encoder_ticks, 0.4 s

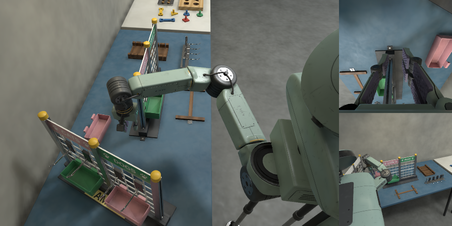R joints 71 106 -81 98 -83 101 -61, 702 -214 181, 2 -19 -98, 100 -1 3, 28. Torso joints 586. Base. Camera 468 352 931, 9 -66 -75, -99 -13 0
2857,3256,1131,3167,1105,3194,1351,28,586,0,0,2048

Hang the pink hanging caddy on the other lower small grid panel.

2728,3236,1049,2967,1047,3180,1290,28,586,0,0,2048
